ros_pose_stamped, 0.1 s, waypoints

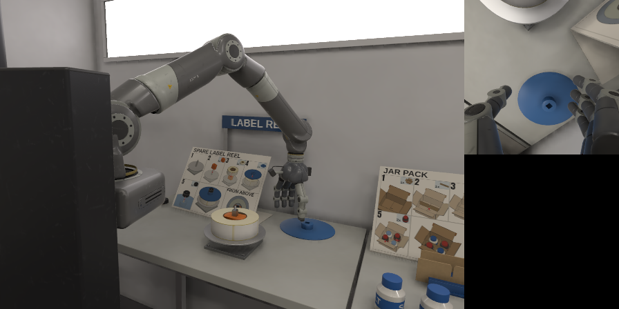R 588 -380 101, -1 1 -100, 86 51 -1, 116, tips 0 -72 177, 30 68 179, 0 68 179, -30 68 179. Base. Camera -520 -443 484, 95 25 -17, 26 -96 2
pose: {position: {x: 0.5878, y: -0.3801, z: 0.1014}, orientation: {x: -0.496, y: -0.868, z: -0.001, w: 0.008}}
gripper: {position: 0.1165}
thumb: {thumb_x: 0.0000, thumb_y: -0.0717, thumb_z: 0.1771}
index: {index_x: 0.0303, index_y: 0.0681, index_z: 0.1787}
middle: {middle_x: 0.0000, middle_y: 0.0681, middle_z: 0.1787}
ring: {ring_x: -0.0303, ring_y: 0.0681, ring_z: 0.1788}
base: {forward: 0.0000, left: 0.0000, turn_left: 0.000}

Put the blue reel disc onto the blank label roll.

pose: {position: {x: 0.6540, y: -0.4342, z: 0.0680}, orientation: {x: -0.369, y: -0.929, z: -0.001, w: 0.000}}
gripper: {position: 0.1211}
thumb: {thumb_x: 0.0000, thumb_y: -0.0735, thumb_z: 0.1762}
index: {index_x: 0.0303, index_y: 0.0705, index_z: 0.1786}
middle: {middle_x: 0.0000, middle_y: 0.0709, middle_z: 0.1786}
ring: {ring_x: -0.0303, ring_y: 0.0712, ring_z: 0.1786}
